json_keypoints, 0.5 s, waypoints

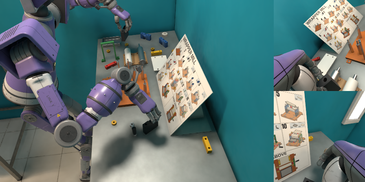R 474 -262 119, 21 15 -97, 56 -83 0, 50, tips 15 14 124, 21 79 125, 4 79 125, -12 80 122. L 386 296 213, 1 0 -100, -89 46 -1, 14, tips 16 -30 124, 21 -60 125, 4 -58 125, -12 -57 121. Base. Camera 408 -871 878, 1 70 -71, 99 -9 -7
{"right": {"points": [448.2, -279.7, 234.8, 454.5, -233.1, 119.0, 493.3, -291.2, 118.8], "thumb": [15.3, 14.4, 124.4], "index": [21.0, 79.3, 125.2], "middle": [4.0, 79.2, 125.4], "ring": [-12.4, 80.0, 121.7]}, "left": {"points": [385.1, 296.2, 333.5, 371.4, 303.5, 213.3, 401.4, 287.8, 213.7], "thumb": [16.0, -30.3, 123.9], "index": [20.8, -59.9, 124.9], "middle": [4.2, -58.4, 125.0], "ring": [-12.5, -56.7, 120.8]}, "base": [0.0, 0.0, 0.000]}

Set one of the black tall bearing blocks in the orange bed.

{"right": {"points": [448.2, -280.0, 234.6, 454.4, -233.3, 118.9, 493.3, -291.4, 118.6], "thumb": [15.4, 14.2, 124.4], "index": [20.9, 79.2, 125.7], "middle": [4.0, 79.4, 125.4], "ring": [-12.5, 79.8, 121.7]}, "left": {"points": [373.8, 220.1, 335.1, 369.8, 227.3, 215.0, 379.3, 209.6, 215.3], "thumb": [16.4, -61.4, 110.9], "index": [19.9, -41.1, 117.0], "middle": [4.7, -48.1, 120.3], "ring": [-12.0, -52.9, 119.2]}, "base": [0.0, 0.1, 0.000]}
